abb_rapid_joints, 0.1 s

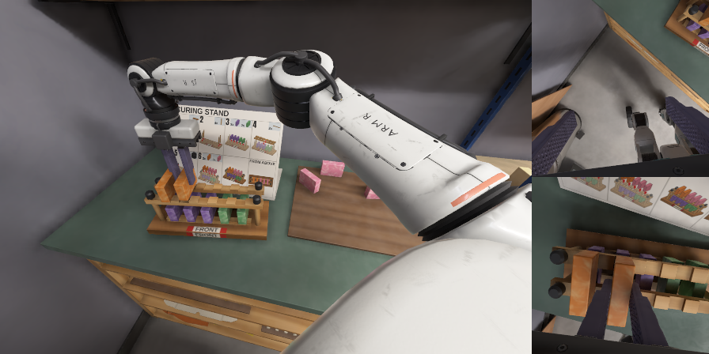R joints 103 9 -111 46 -68 86 73, 613 -118 171, 0 0 -100, -63 -77 0, 24. L joints 143 27 -126 72 -45 100 -146, 480 215 404, 0 0 -100, 0 -100 0, 128. Torso joints 384. Base. Head -36 40. Camera 139 -50 533, 62 -45 -64, -59 -81 0
T_ROB_R: MoveAbsJ [103.2,8.7,-110.7,45.7,-67.8,86.1,73.2], vmax, fine, tool0;
T_ROB_R: g_MoveTo 24.3;
T_ROB_L: MoveAbsJ [143.3,27.1,-125.7,72.3,-45.1,99.6,-146.0], vmax, fine, tool0;
T_ROB_L: g_MoveTo 128.0;
Set_torso [384.2];
Set_base [0.0,0.0,0.0];
Set_head [-35.9,39.9];

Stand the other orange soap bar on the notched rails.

T_ROB_R: MoveAbsJ [102.6,8.8,-110.8,46.1,-68.1,85.4,73.4], vmax, fine, tool0;
T_ROB_R: g_MoveTo 0.0;
Set_base [-0.2,0.1,0.0];
